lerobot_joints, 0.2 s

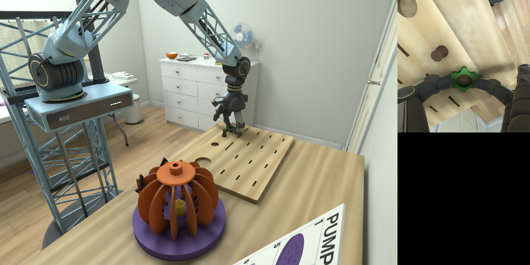R joints -14 52 44 101 -45 47 -72, 523 490 26, -4 3 -100, -88 47 5, 39, tips 0 -33 158, 30 113 167, 0 29 160, -30 113 167. Torso joints 506. Camera 1031 -283 475, -60 66 -46, 74 67 -1
{"j1.pos": -14.1, "j2.pos": 51.7, "j3.pos": 44.4, "j4.pos": 101.3, "j5.pos": -44.5, "j6.pos": 46.7, "j7.pos": -72.3, "grip.pos": 25, "thumb_x.pos": 0.0, "thumb_y.pos": -32.6, "thumb_z.pos": 158.2, "index_x.pos": 30.3, "index_y.pos": 112.8, "index_z.pos": 166.9, "middle_x.pos": 0.0, "middle_y.pos": 29.4, "middle_z.pos": 160.3, "ring_x.pos": -30.3, "ring_y.pos": 112.7, "ring_z.pos": 166.8, "t1.pos": 505.5}

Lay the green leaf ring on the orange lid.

{"j1.pos": -13.3, "j2.pos": 50.3, "j3.pos": 45.5, "j4.pos": 101.4, "j5.pos": -43.3, "j6.pos": 48.0, "j7.pos": -73.1, "grip.pos": 16, "thumb_x.pos": 0.0, "thumb_y.pos": -28.3, "thumb_z.pos": 155.6, "index_x.pos": 30.3, "index_y.pos": 107.8, "index_z.pos": 169.9, "middle_x.pos": 0.0, "middle_y.pos": 20.6, "middle_z.pos": 157.3, "ring_x.pos": -30.3, "ring_y.pos": 104.7, "ring_z.pos": 171.8, "t1.pos": 505.6}
